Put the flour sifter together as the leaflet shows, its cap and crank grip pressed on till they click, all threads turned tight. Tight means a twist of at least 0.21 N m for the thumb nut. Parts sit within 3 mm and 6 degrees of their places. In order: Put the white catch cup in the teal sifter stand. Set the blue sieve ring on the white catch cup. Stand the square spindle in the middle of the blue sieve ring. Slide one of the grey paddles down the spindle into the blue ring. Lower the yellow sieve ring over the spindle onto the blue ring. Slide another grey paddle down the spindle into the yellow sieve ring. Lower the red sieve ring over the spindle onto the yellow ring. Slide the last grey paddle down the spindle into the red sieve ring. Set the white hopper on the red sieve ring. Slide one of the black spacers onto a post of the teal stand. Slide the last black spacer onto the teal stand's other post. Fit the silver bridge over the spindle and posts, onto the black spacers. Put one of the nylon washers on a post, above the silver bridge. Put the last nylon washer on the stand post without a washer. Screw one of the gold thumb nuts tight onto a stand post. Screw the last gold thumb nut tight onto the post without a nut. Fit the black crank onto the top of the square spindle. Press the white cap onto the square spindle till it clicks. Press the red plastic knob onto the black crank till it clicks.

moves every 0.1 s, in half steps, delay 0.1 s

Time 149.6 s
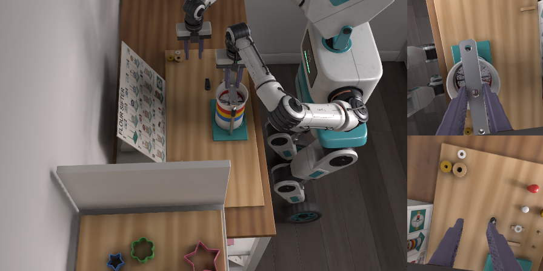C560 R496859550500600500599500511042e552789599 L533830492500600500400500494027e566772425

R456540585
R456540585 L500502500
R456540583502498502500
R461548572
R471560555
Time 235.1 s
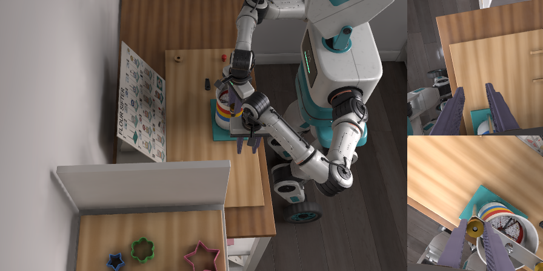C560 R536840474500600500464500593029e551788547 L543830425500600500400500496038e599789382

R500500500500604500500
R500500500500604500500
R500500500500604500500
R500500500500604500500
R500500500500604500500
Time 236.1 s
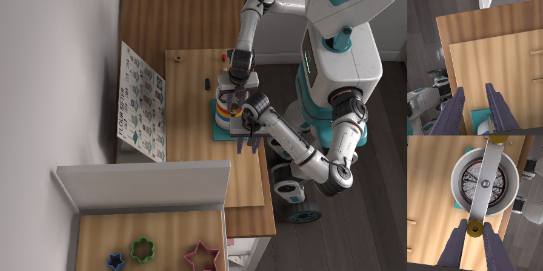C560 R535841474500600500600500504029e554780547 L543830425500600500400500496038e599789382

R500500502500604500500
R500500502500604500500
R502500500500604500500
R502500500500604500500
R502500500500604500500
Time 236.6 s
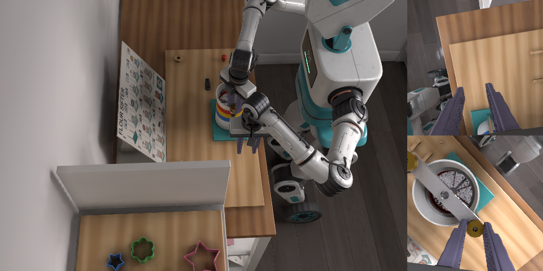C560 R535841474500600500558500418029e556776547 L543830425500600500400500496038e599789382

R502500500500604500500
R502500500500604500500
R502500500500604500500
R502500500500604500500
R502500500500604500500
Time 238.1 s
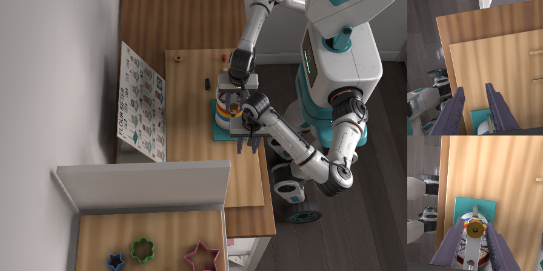C560 R535841474500600500400500497039e562768544 L543830425500600500400500496038e599789382

R500500502500456500500
R500500500500418500500
R500500500500400500500
R498500500500396500500
R500500500500396500500
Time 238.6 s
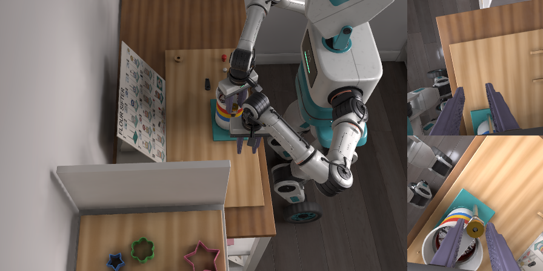C560 R536841474500600500421500439039e560771545 L543830425500600500400500496038e599789382

R500500500500396500500
R500500500500396500500
R500502500500396500500
R498500500500396500500
R500500500498396500500
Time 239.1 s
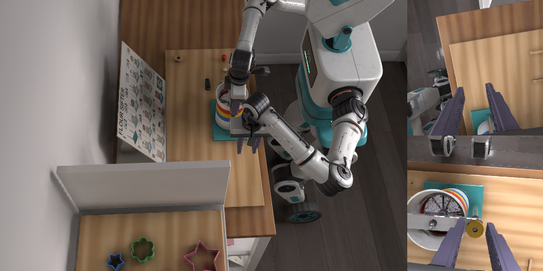C560 R535841474500600500518500402039e556777546 L543830425500600500400500496038e599789382

R500500500498396500500
R500500500500396500500
R500500500500396500500
R500500500500396500500
R500500500500396500500
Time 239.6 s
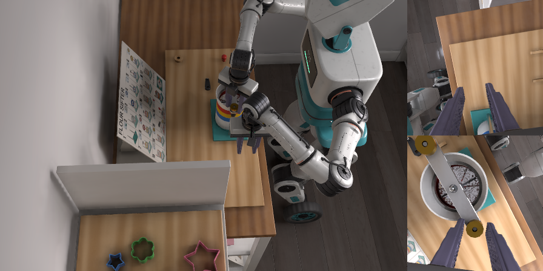C560 R535841474500600500588500453039e554781547 L543830425500600500400500496038e599789382

R500502500500396500500
R500500500500396500500
R500500500500396500500
R500500500500396500500
R500500500500396500500
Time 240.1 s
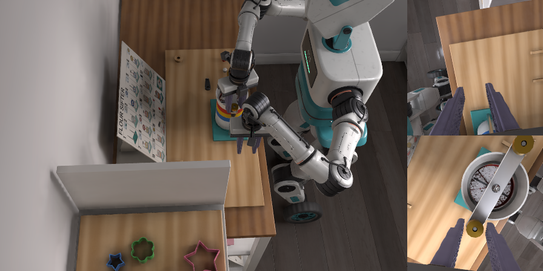C560 R535841474500600500582500557039e552786547 L543830425500600500400500496038e599789382

R502500500500396500500
R500500500500396500500
R500500500500396500500
R500502500500396500462
R500502500500396500500
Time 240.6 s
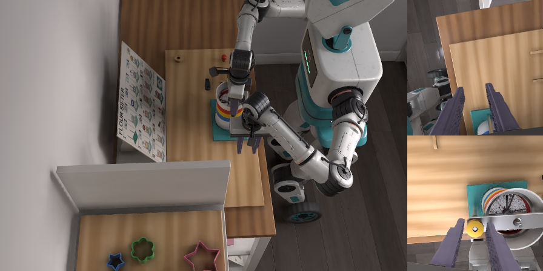C560 R536841474500600500497500600039e551789547 L543830425500600500400500496038e599789382

R500500500500402502500
R500500500500440502500
R500500500500480500500
hold
hold
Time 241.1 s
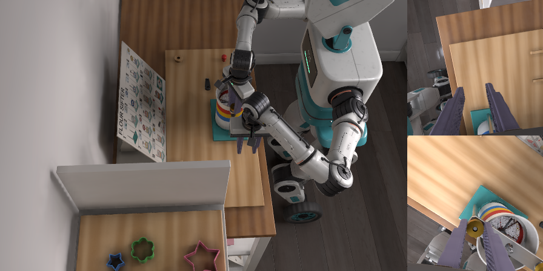C560 R536841474500600500452500588029e550790546 L543830425500600500400500496038e599789382

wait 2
R500500500500544500500
R500500500500590500500
R500500500500604500500
R500500500500604500500e504486502
R500500500500604500500
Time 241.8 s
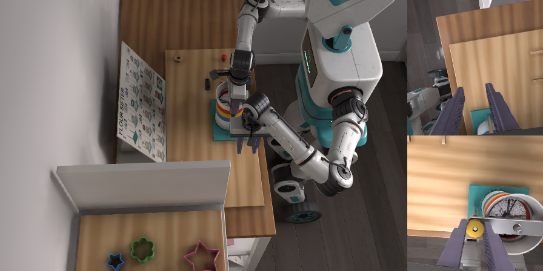C560 R536841474500600500523500597029e551788547 L543830425500600500400500496038e599789382

R500500500500604500500
R500500500500604500500
R500500500500604500500
R500500500500604500500
R500500500500604500500
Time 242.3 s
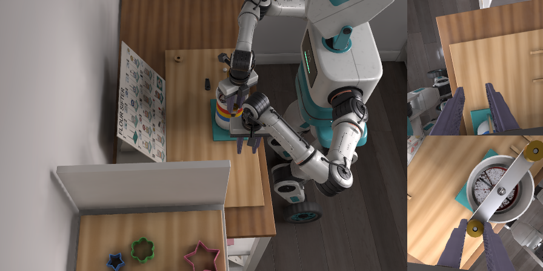C560 R535841474500600500590500543029e552785547 L543830425500600500400500496038e599789382

R500500502500604500500
R500500502500604500500
R500500502500604500500e508480501
R500500502500604500500
R502500500500604500500
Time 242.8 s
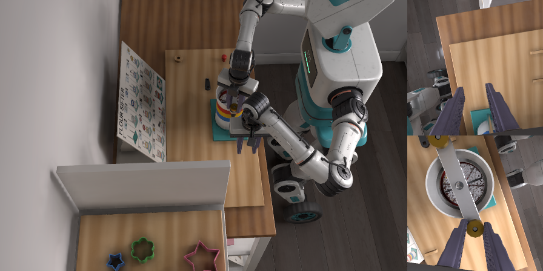C560 R535841474500600500585500448029e553782547 L543830425500600500400500496038e599789382

R502500500500604500500
R502500500500604500500
R502500500500604500500
R502500500500604500500
R502500500500604500500
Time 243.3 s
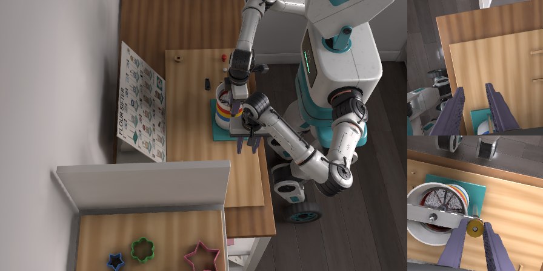C560 R535841474500600500492500400029e556777547 L543830425500600500400500496038e599789382

R502500500500604500500
R502500500500604500500
R502500500500604500500
R502500500500604500500
R502500498500604500500
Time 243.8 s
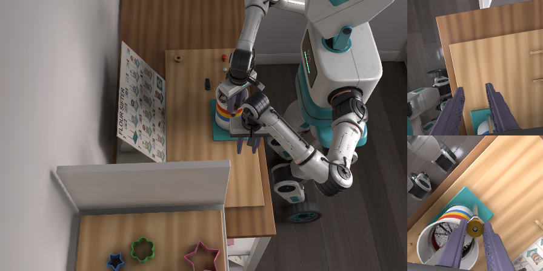C560 R535841475500600500417500444029e558773546 L543830425500600500400500496038e599789382

R502500498500598500510
R500500498500560500500
R500498498500520500500
R500498500
R498500502500492500500
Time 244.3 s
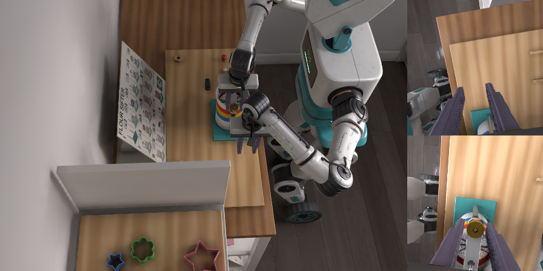C560 R536841474500600500400500498039e561770545 L543830425500600500400500496038e599789382

R498500500500456500500
R500500500500418500500
R500500500500400500500
R500500500500398500500e490512505
R500500500500398500500
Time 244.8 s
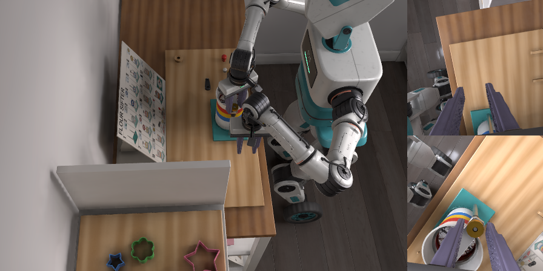C560 R536841474500600500420500440039e559773546 L543830425500600500400500496038e599789382

R500500500500398500500
R500502500500398500500
R500500500500398500500
R500500500500398500500
R500500500500398500500
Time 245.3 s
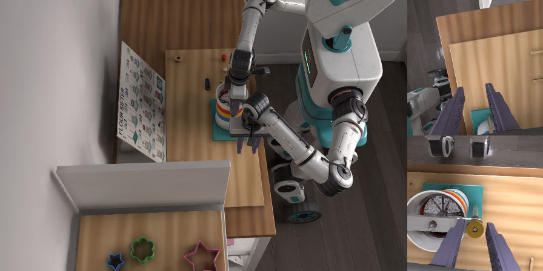C560 R536841474500600500505500400039e556777546 L543830425500600500400500496038e599789382

R500500500500398500500
R500500500500398500500
R500500500500398500500
R500500500500398500500
R500502500500398500500
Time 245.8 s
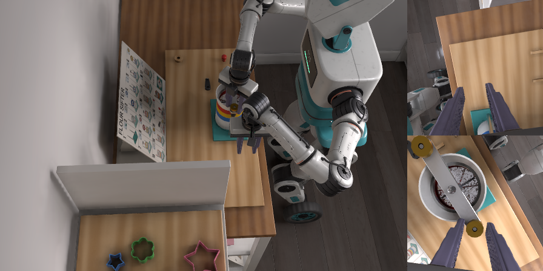C560 R536841474500600500591500457039e553782547 L543830425500600500400500496038e599789382

R500502500500398500500
R500500500500396500500
R500500500500396500500
R500500500500398500500
R500500500500398500500
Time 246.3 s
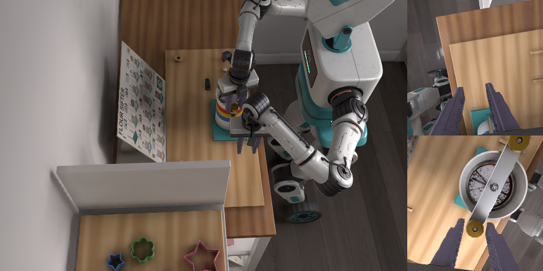C560 R535841474500600500590500544039e552785547 L543830425500600500400500496038e599789382

R500500500500398500500
R500500500502398500500
R500500500502398500500
R502500500500398500500
R500500500500398500500
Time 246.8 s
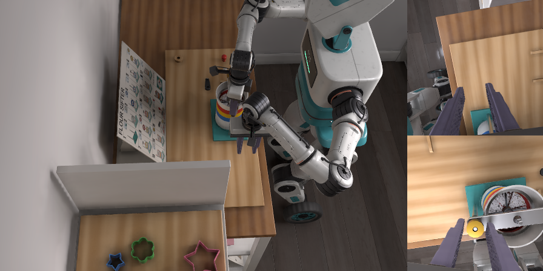C560 R536841474500600500514500599039e551788546 L543830425500600500400500496038e599789382

R498500500500398500462
R500502500500398500500
R500500500500404500500
R500498500500440500500
hold
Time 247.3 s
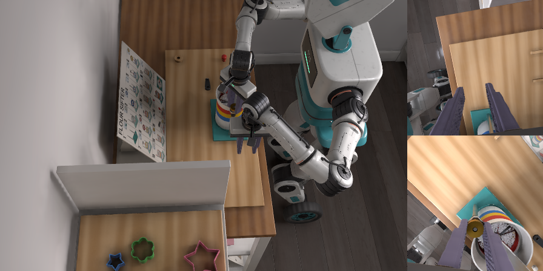C560 R535841474500600500428500570027e550791546 L543830425500600500400500496038e599789382

hold
hold
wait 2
R500498500500542500500e506476503
R500498500500586500500
R500498500500602500500e506478501
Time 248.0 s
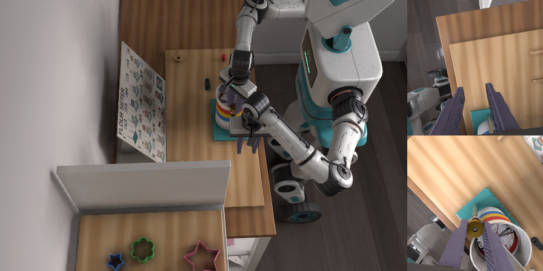C560 R535841474500600500437500578027e551789547 L543830425500600500400500496038e599789382

R500498500500602500500
R500498500500600500500
R500498500500600500500
R500498500500602500500
R500498500500602500500
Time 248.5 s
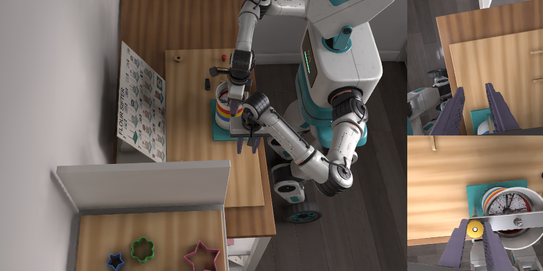C560 R535841474500600500528500596027e552785547 L543830425500600500400500496038e599789382

R500498500500602500500
R500498500500602500500e510478499
R500498500500602500500
R500498500500602500500
R500498500500600500500
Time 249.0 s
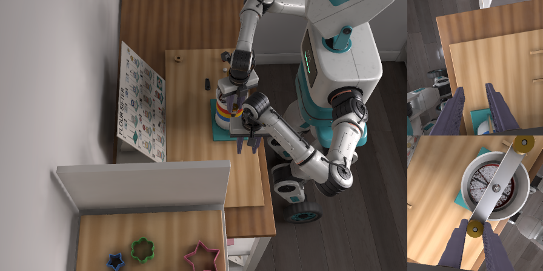C560 R535841474500600500595500530027e554780547 L543830425500600500400500496038e599789382

R500498500500602500500
R500498500500602500500
R500498500500596500500e504494500
R500498500500562500500
R500498500500526500500
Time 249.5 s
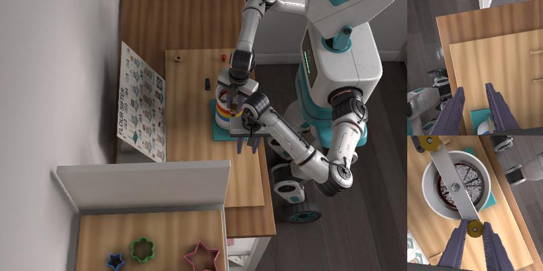C560 R535841474500600500579500438028e555778547 L543830425500600500400500496038e599789382

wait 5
R500496500
hold
hold
R500496500500528500500
R500496500500552500500
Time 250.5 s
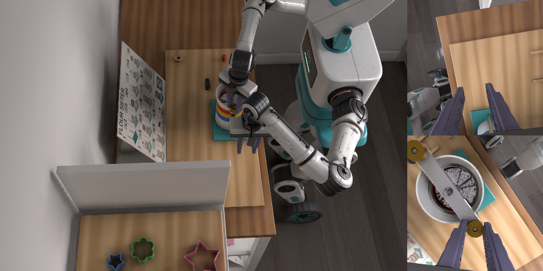C560 R535841474500600500575500434028e555778547 L543830425500600500400500496038e599789382

R500498500500560500500
R502498500500556500500
R502498500500534500500
R502498500500512500500
hold
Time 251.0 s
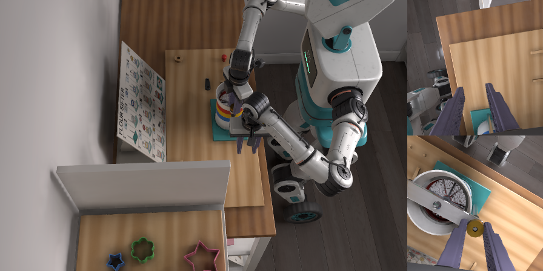C560 R535841474500600500540500408028e557776546 L543830425500600500400500496038e599789382

hold
R500498500500524500500
R500498500500548500500
R500498500500556500500
R500498500500554500500
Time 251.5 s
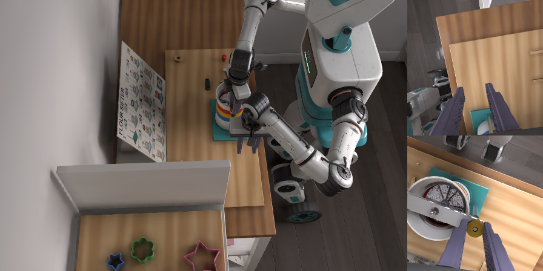C560 R535841474500600500519500402028e557774546 L543830425500600500400500496038e599789382

R500500500500538500500
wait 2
R500500500500504500500
hold
R500500500500504500511
hold
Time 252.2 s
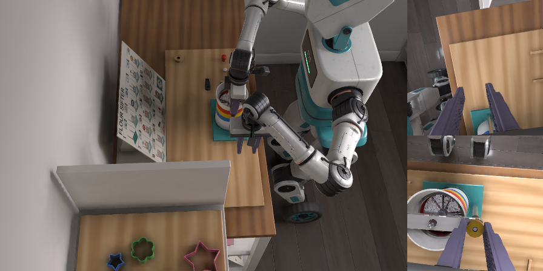C560 R535841474500600500498500400029e558774546 L543830425500600500400500496038e599789382

hold
hold
R500492500
R500476500
R502466500500498500505
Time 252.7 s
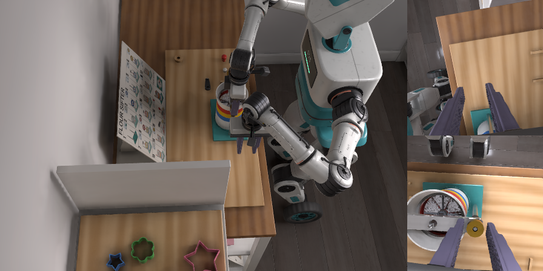C560 R535840474500600500497500400040e558773546 L543830425500600500400500496038e599789382

R502466500
R498466502500492500500
R494466505500484500500
R486474517500478500500
R473492535500472500500
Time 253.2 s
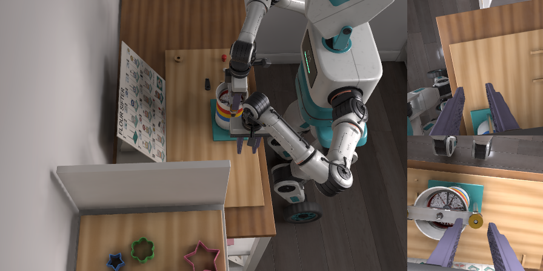C560 R535831475500600500503500400045e560771546 L543830425500600500400500496038e599789382

R461510550500468500500
R453520559500464500500
R452522563500464500500
R454524565500464500500
R458524566502464500500
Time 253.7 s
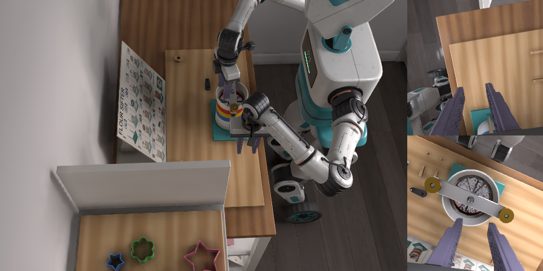C560 R523833490500600499537499407045e553775560 L543830425500600500400500496038e599789382

R464524568502464500500
R471522571500464500500e492508561
R477522575500464500500
R483522576500464500500
R489526577500464500500
